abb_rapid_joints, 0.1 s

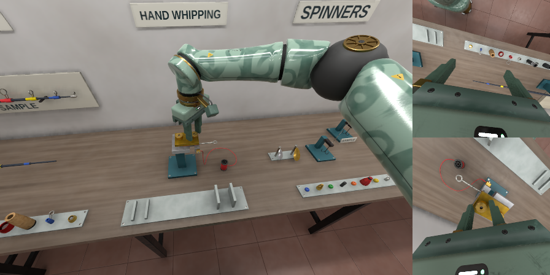R joints 113 10 -105 76 -105 97 169, 545 -22 178, 0 0 -100, -71 70 0, 34. L joints 150 86 -117 116 156 -138 85, 374 431 283, 0 0 -100, 0 100 0, 110. Torso joints 268. Base. Head -8 45. Camera 176 -11 525, 70 -10 -71, -14 -99 0
T_ROB_R: MoveAbsJ [112.6,9.6,-104.7,76.1,-104.7,97.0,168.7], vmax, fine, tool0;
T_ROB_R: g_MoveTo 34.2;
T_ROB_L: MoveAbsJ [150.0,85.6,-117.2,116.4,156.2,-138.5,85.0], vmax, fine, tool0;
T_ROB_L: g_MoveTo 110.0;
Set_torso [268.0];
Set_base [0.0,0.0,0.0];
Set_head [-8.1,45.0];

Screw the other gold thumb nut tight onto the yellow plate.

T_ROB_R: MoveAbsJ [113.3,9.5,-105.7,76.0,-103.4,96.2,149.7], vmax, fine, tool0;
